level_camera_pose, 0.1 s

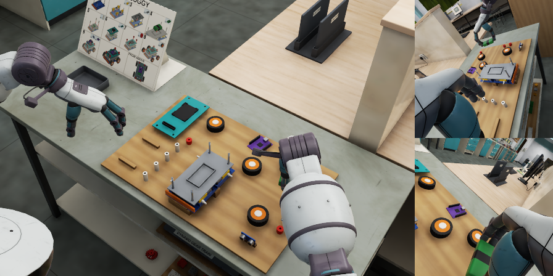R 224 1015 832, -1 100 2, 33 -2 94, 70, tips 21 12 153, 33 102 155, 9 103 154. L -315 920 909, 0 100 0, -99 0 -12, 113, tips 21 8 153, 33 -125 154, 9 -125 155. Base. Camera 1905, 0 72 69, 100 0 0
R556754458499600502533498594070t500500500i500500500m500500500 L421730477500600500401500488113t500500500i500500500m500500500 B500500500

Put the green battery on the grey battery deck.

R551747459499600502536499593055t501515499i499492500m500492499
